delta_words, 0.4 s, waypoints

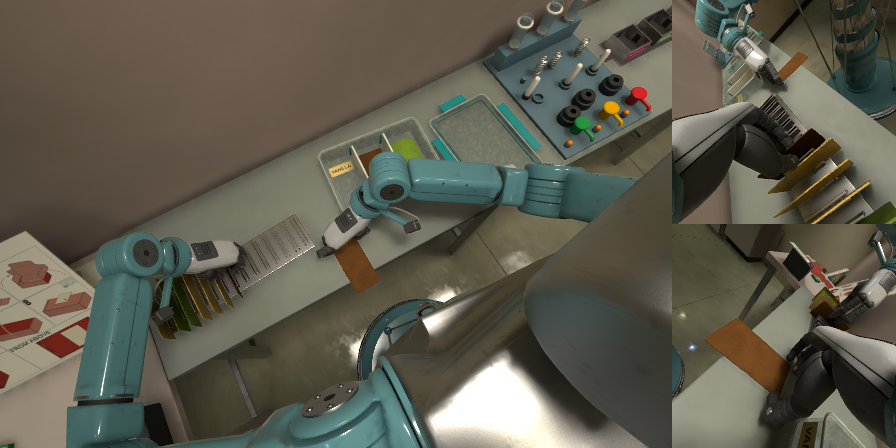R -22 784 226, 0 100 1, -87 1 -48, 35, tips 15 12 112, 15 81 113, 6 43 74. L -255 725 158, -14 99 -7, -85 -16 -50, 14, tips 15 -32 125, 21 -62 126, 4 -61 126. Base. Camera 786, -5 94 33, 100 5 0

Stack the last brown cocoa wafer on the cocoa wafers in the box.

R down 4 tipaway 0 close 7t501505495i501496495m500501499 L right 0 tipaway 0 close 12t500495500i500505500m500506500 B500500500
